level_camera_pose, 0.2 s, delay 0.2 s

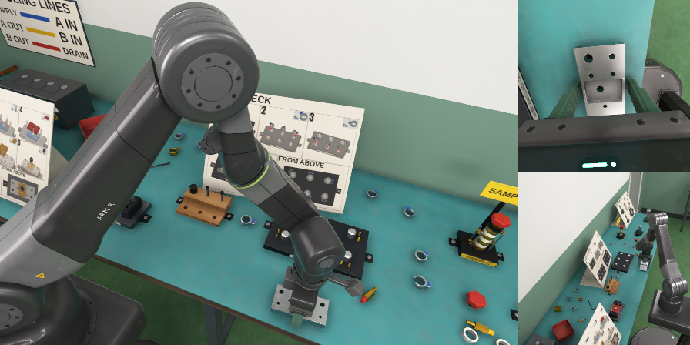R 130 701 333, 0 100 0, -29 0 -96, 71. Base. Camera 716, 4 68 73, 100 -5 0
R532675333500600500471500404071 B500500500

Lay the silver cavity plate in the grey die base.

R532675333500600500471500404048
